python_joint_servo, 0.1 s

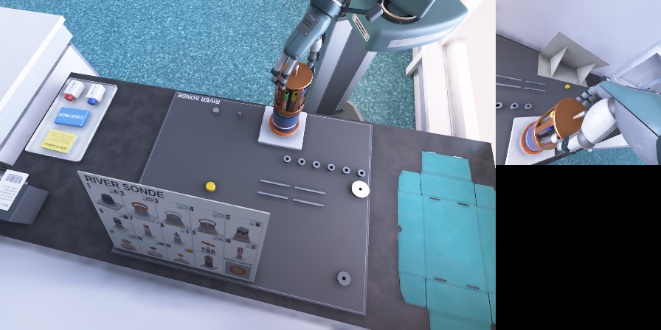R joints 68 -1 131 13 0, 242 -400 277, -1 0 -100, 39 -92 0, 81, tips 15 0 124, 24 96 125, 6 96 125. Torso joints 612. Base. Camera 621 -610 732, -35 7 -93, 25 97 -2
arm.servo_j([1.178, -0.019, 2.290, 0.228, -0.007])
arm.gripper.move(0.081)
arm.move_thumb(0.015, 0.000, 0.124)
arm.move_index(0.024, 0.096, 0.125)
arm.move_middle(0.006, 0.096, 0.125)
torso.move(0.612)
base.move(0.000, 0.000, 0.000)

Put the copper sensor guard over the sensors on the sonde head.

arm.servo_j([1.179, -0.006, 2.300, 0.203, -0.007])
arm.gripper.move(0.066)
arm.move_thumb(0.016, 0.022, 0.124)
arm.move_index(0.023, 0.084, 0.126)
arm.move_middle(0.006, 0.087, 0.125)
